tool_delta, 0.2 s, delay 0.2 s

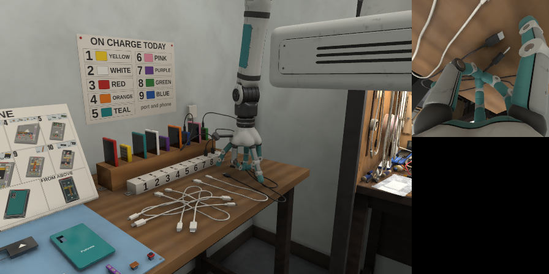R 127 322 878, 0 100 0, 78 0 63, 0, tips 0 -6 134, 96 -31 141, 5 5 134, -6 5 134, -99 -32 141. Base. Camera 354, 0 23 97, 100 1 0

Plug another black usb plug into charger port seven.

R500500498500500500506t500518483i493502504m488486485r512486485l499500499 B500500500
